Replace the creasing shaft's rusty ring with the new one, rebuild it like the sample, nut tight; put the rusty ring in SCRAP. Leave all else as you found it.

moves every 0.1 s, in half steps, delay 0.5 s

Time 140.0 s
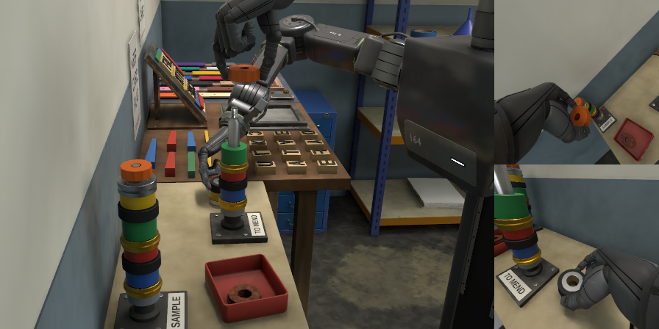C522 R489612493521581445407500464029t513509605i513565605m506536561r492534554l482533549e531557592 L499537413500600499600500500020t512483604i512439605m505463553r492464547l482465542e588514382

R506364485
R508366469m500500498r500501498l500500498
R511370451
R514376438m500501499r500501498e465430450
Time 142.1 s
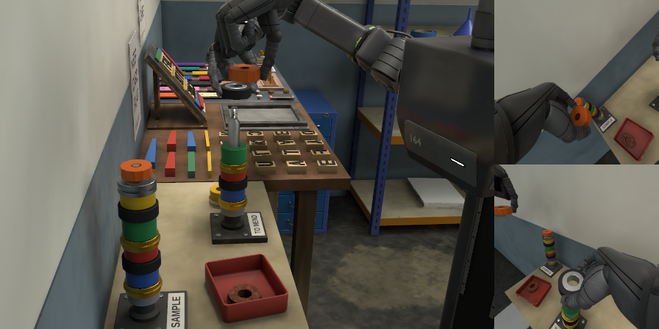C522 R495557468521581445407500464029t513510604i512565605m506537554r492535548l482533544e522532574 L499537413500600500600500500020t514484604i512439605m505463553r492464547l482465542e588514382

R504550501
R504530501 Lt500478494
hold
hold
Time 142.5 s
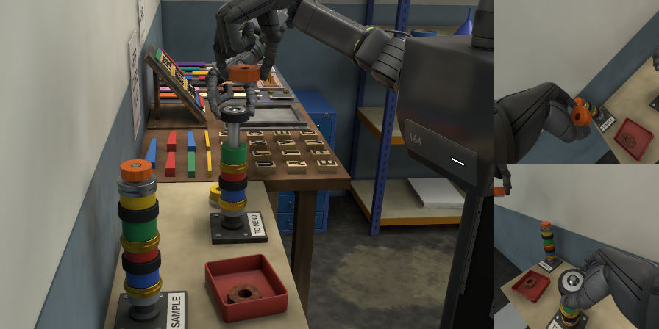C522 R495568467521581445407500464029t513510604i512565605m506537554r492535548l482533544e521535575 L499537413500600500600500500020t514484604i512439605m505463553r492464547l482465542e588514382

hold
R501500502t500517498i502483497l500501500
Rt500506500i501494500
R501490504t500499500i500501500l500499500
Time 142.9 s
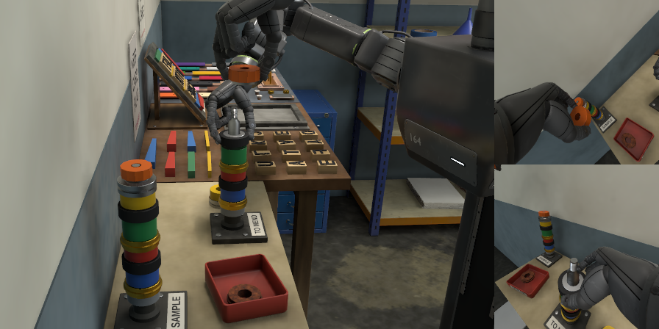C522 R495578467521581445407500464029t513510604i512565605m506538553r492536547l482534543e519539575 L499537413500600500600500500020t514484604i512439605m505463553r492464547l482465542e588514382

R502484507t500499500i500501500l500499500
R499500518t500498500i500501500
R495528534t500498500i500501500e514516526
R490560553t500494500i500506500m500500501r500499501l501500501
R487580565t500497500m500499505l501500503
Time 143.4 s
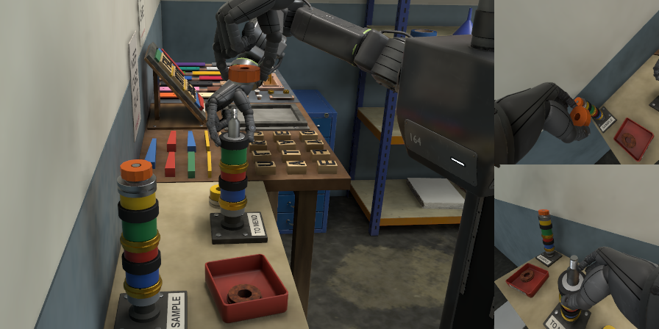C522 R495579467521581445407500464030t513509604i512565605m506538553r492536547l482535543e519540575 L499537413500600500600500500020t513483604i512439605m505463553r492464547l482465542e588514382

R485592573r500499505l500501504
R485596575t500501500m500500505r500499504l500499505
R485598575m500500505l500499502
R485592573r500498503l500500501
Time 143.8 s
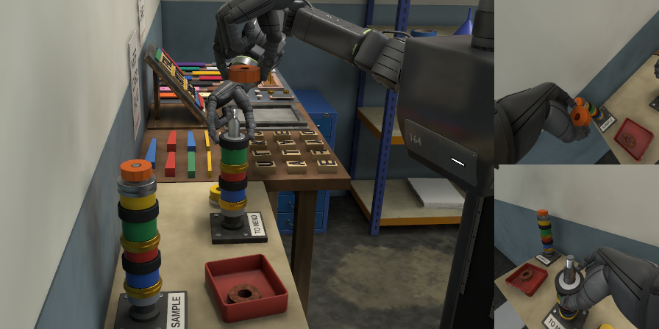C522 R494579470521581445407500464033t513507604i512568606m506538553r492536547l481534543e521541577 L499537413500600500600500500020t513483604i512439605m505463553r492464547l482465542e588514382

R488578561m500499503r500499503l501500501
R492560547
R495536528
Rm500500501r500501501l500500501
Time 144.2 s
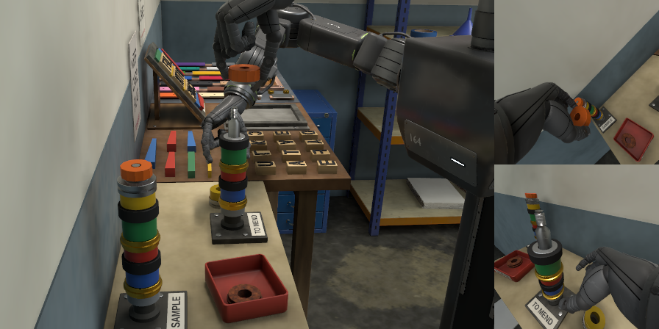C522 R492593481521581445407500464038t513504604i512574605m506537557r492534551l482534547e526549586 L499537413500600500600500500020t513483604i512439605m505463553r492464547l482465542e588514382

R501504504l500500501
Rl500500501
hold
hold
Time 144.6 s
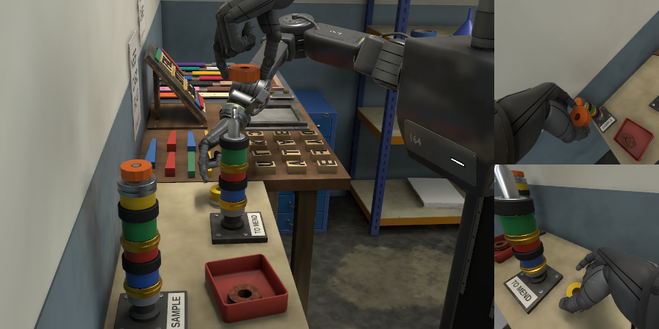C522 R489607492521581445407500464038t513505605i512574605m506537562r492533554l482533548e531556592 L499537413500600500600500500020t513483604i512439605m505463553r492464547l482465542e588514382

R504514499t500504500i500496500
R504530499e491500494
R504536499t500504500i500496500
R504528501t500504500i500496500
R502516500t500504500i500495500
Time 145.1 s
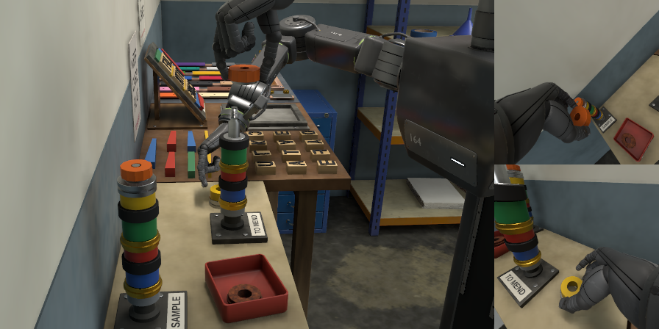C522 R489610494521581445407500464038t513505605i512574605m506537563r492534555l482533550e532557593 L499537413500600500600500500020t513483604i512439605m505463553r492464547l482465542e588514382

Rt500504500
Rt500504500i500495500
Rt500504500i500495500
Rt500499500i500499500
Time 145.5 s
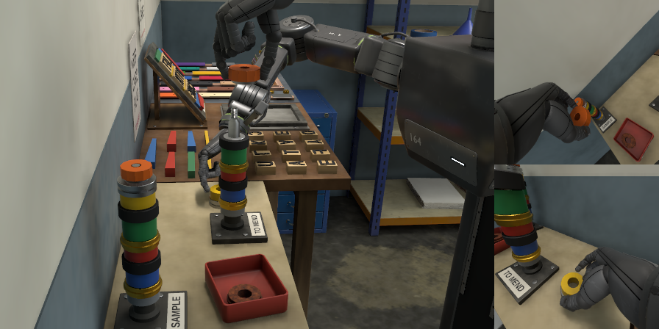C522 R489614494521581445407500464032t513508605i512570605m506537563r492534555l482533550e531557592 L499537413500600499600500500020t513483604i512439605m505463553r492464547l482465542e588514382

Rt500507499i501492499m500500499
Rt501516497i502484497m500500497r500500498l500500498
R502494499t501522495i502479494
R504474499i502480495m500500497r500500497l501500498
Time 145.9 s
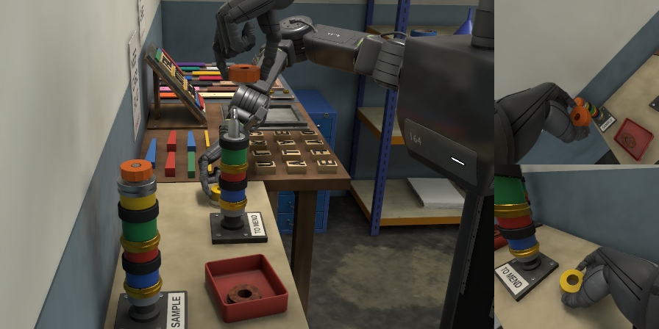C522 R489616494521581445407500464025t513512605i512565606m506537563r492534555l482533550e531558592 L499537413500600499600500500020t513483604i512439605m505463553r492464547l482465542e588514382

R503450497t502523495i503478494m500500497l501500498
R505420489r500500498
R505398479m500500497r500500498l500500498
R507384471
R507378467m500500497r500500498l500500498
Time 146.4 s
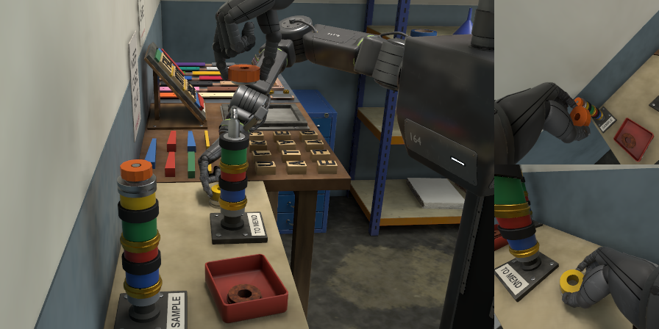C522 R489616494521581445407500464023t513514604i512563605m506537560r492534553l482533548e531558592 L499537413500600499600500500020t513483604i512439605m505463553r492464547l482465542e588514382

R509378465
R509378465m500500498r500500498l500501498
R509378465
R507378465
